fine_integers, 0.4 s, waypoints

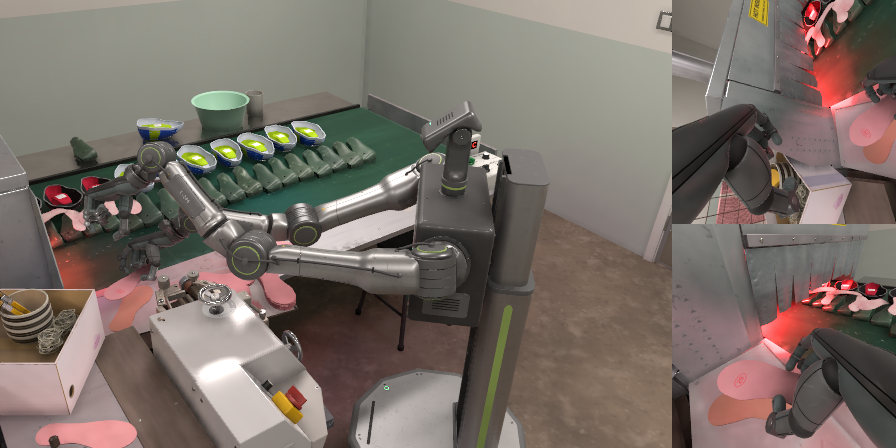R 922 104 76, 18 57 -80, 95 -31 -1, 28, tips 21 24 129, 20 86 130, 7 53 74, -12 51 66, -26 50 60. L 908 235 303, 13 51 -85, -97 24 0, 36, tips 17 -19 135, 18 -93 136, 7 -52 88, -12 -48 78, -25 -46 71. Camera 164 1429 1113, 12 -85 -51, -99 -15 2
92169,10424,7615,-21620,-15735,-7051,2750,2104,2421,12903,2000,8556,13010,742,5348,7437,-1205,5115,6635,-2614,5007,6009,90773,23464,30346,-16494,20950,4655,3581,1749,-1872,13533,1789,-9299,13647,741,-5167,8822,-1163,-4795,7830,-2533,-4646,7073

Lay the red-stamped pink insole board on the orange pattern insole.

92128,13820,3963,-21946,-15374,-7318,1233,2044,2862,12753,2058,7939,12734,744,5270,7500,-1220,5136,6593,-2536,4937,6107,90761,23477,30351,-16498,20942,4664,3588,1760,-1863,13533,1816,-9257,13608,743,-5169,8835,-1169,-4796,7827,-2504,-4616,7035
